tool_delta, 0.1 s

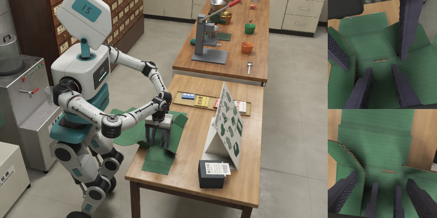R -6 1191 1371, 0 100 0, -97 0 24, 96. L -12 1214 1400, -16 72 -67, -97 1 24, 37. Base. Camera 2033, 1 58 82, 100 -2 0

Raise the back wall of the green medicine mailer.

R500502515494500499501 L492501509499498499501 B500500500
